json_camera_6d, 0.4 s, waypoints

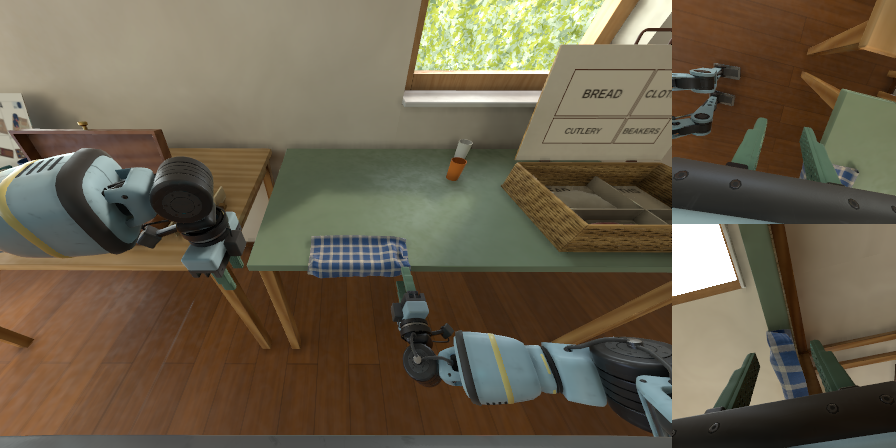R 186 152 620, 1 -70 71, 0 71 70, 60. L -209 101 455, 0 71 70, 0 -70 71, 40. Base. Head 0 45. Camera 530, 0 -71 -70
{"right": {"position": [0.186, 0.152, 0.620], "rotation": [1.000, 0.005, -0.010, 0.003, 0.715, 0.700], "gripper": 0.060}, "left": {"position": [-0.209, 0.101, 0.455], "rotation": [-1.000, 0.000, -0.004, -0.003, -0.701, 0.713], "gripper": 0.040}, "base": [0.000, 0.000, 0.000], "head": [0.001, 0.779]}

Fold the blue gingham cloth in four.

{"right": {"position": [0.195, 0.138, 0.627], "rotation": [1.000, 0.005, -0.010, 0.003, 0.709, 0.705], "gripper": 0.060}, "left": {"position": [-0.209, 0.101, 0.455], "rotation": [-1.000, 0.000, -0.004, -0.003, -0.701, 0.713], "gripper": 0.040}, "base": [0.000, 0.000, 0.000], "head": [0.004, 0.778]}
